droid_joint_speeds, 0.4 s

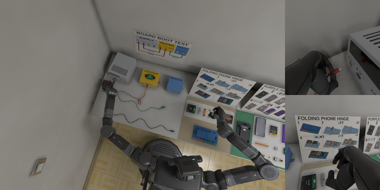R joints 140 52 -113 121 -107 66 -66, 524 -164 219, 25 43 -87, 87 -50 0, 9, tips 18 30 106, 18 64 108, 6 43 74, -10 40 66, -21 39 60. L joints 73 72 -64 62 -131 52 -86, 584 696 27, 49 -7 -87, -14 -99 0, 0, tips 18 -36 106, 19 -55 108, 7 -45 62, -10 -43 55, -22 -42 50. Torso joints 183. Base. Camera 191 282 1416, 25 7 -97, 28 -96 0

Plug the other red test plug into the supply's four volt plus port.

[0.00, 0.00, 0.00, 0.00, 0.00, 0.00, 0.00, 0.90, 0.000, 0.000, 0.000, 0.000, 0.000, 0.000, 0.000, 0.000, 0.000, 0.000, 0.000, 0.000, 0.000, 0.000, 0.000, 0.01, -0.01, 0.00, -0.01, -0.01, 0.01, 0.00, 1.00, 0.000, 0.000, 0.000, 0.000, 0.000, 0.000, 0.000, 0.000, 0.000, 0.000, 0.000, 0.000, 0.000, 0.000, 0.000, 0.000, 0.000, 0.000, 0.000]
